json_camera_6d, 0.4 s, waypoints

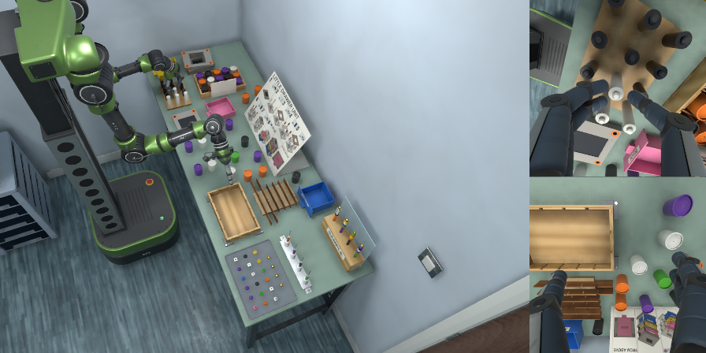R -180 -34 1770, -7 53 85, -48 -76 44, 126, tips 0 -75 146, 12 74 147, -12 74 147. L -470 -466 2126, -7 53 85, 72 -56 41, 24, tips 0 21 146, 12 -20 146, -12 -20 146. Base. Camera 1669, 7 -53 -84
{"right": {"position": [-0.180, -0.034, 1.770], "rotation": [-0.875, 0.376, -0.307, -0.480, -0.762, 0.435], "gripper": 0.126, "thumb": [0.000, -0.075, 0.146], "index": [0.012, 0.074, 0.147], "middle": [-0.012, 0.074, 0.147]}, "left": {"position": [-0.470, -0.466, 2.126], "rotation": [-0.685, -0.641, 0.345, 0.725, -0.556, 0.406], "gripper": 0.024, "thumb": [0.000, 0.021, 0.146], "index": [0.012, -0.020, 0.146], "middle": [-0.012, -0.020, 0.146]}, "base": [0.000, 0.000, 0.000]}

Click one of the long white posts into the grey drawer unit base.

{"right": {"position": [-0.180, -0.034, 1.770], "rotation": [-0.875, 0.376, -0.307, -0.480, -0.762, 0.435], "gripper": 0.126, "thumb": [0.000, -0.075, 0.146], "index": [0.012, 0.074, 0.147], "middle": [-0.012, 0.074, 0.147]}, "left": {"position": [-0.471, -0.459, 2.137], "rotation": [-0.685, -0.641, 0.346, 0.725, -0.557, 0.405], "gripper": 0.007, "thumb": [0.000, 0.012, 0.146], "index": [0.012, -0.011, 0.146], "middle": [-0.012, -0.011, 0.146]}, "base": [0.000, 0.000, 0.000]}
